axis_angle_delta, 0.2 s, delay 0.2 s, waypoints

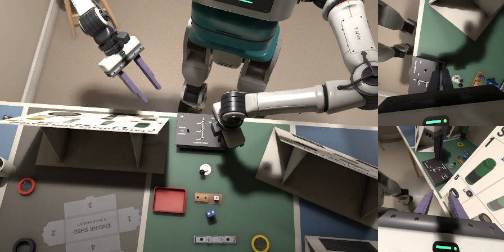R 378 -178 125, 26 64 -72, 93 -38 0, 50. L 440 82 59, 0 0 -100, 80 60 0, 8. Base. Camera 785 84 1023, -35 -12 -93, -31 95 0

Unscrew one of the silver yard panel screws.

right position: -0.1 0.1 0.0; rotation: -0.05 -0.01 -1.00 0.5
left position: 0.0 0.0 0.0; rotation: 0.00 0.00 1.00 43.2; gripper: 0.0
base: 0.0 0.0 0.0
